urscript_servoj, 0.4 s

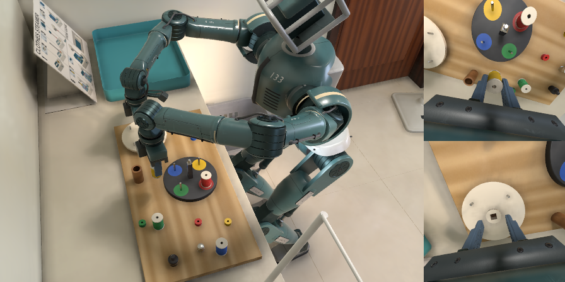R joints 101 17 -99 74 -78 87 -125, 532 -64 75, 0 1 -100, -1 100 1, 48. L joints 122 27 -122 81 -60 81 -132, 528 166 134, 2 0 -100, -9 100 0, 29. Torso joints 261. Base. Camera 602 914 1045, -21 -64 -74, -95 31 0
servoj([1.7624, 0.3016, -1.7219, 1.2927, -1.3659, 1.5253, -2.1771]) # right
rq_move(144) # right
servoj([2.1340, 0.4768, -2.1209, 1.4073, -1.0438, 1.4057, -2.3001]) # left
rq_move(187) # left
set_torso([0.261])
set_base([0.000, 0.000, 0.0000])

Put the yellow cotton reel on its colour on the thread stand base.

servoj([1.7637, 0.3013, -1.7215, 1.2921, -1.3654, 1.5265, -2.1773]) # right
servoj([2.2956, 0.5332, -2.0777, 1.7199, -0.9816, 1.4111, -2.0707]) # left
rq_move(200) # left
